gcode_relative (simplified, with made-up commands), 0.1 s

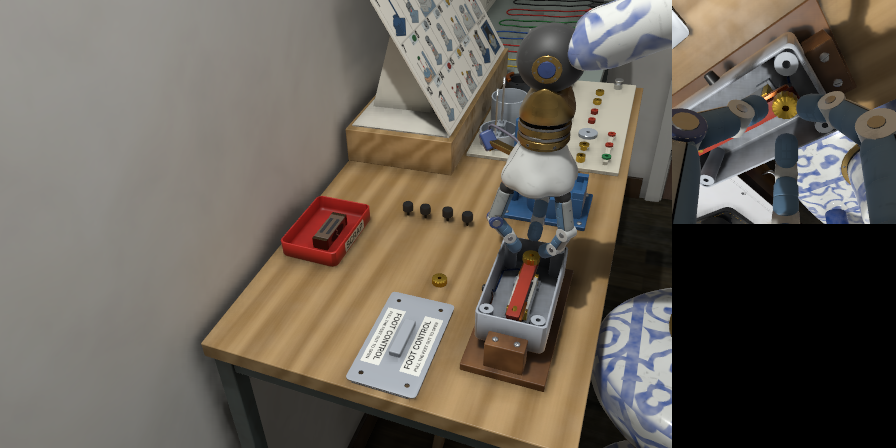R 327 54 100, 0 1 -100, -89 -46 -1, 25, tips 0 -21 147, 18 8 147, -16 12 146. Base. Camera 235 748 638, 39 -71 -59, -90 -42 -10

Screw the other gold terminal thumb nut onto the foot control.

G91 G1 X5.3 Y0.9 Z2.1 A0.0 B-0.1 C8.1 S25.7
M100 (thumb) 0.0 1.5 -0.8
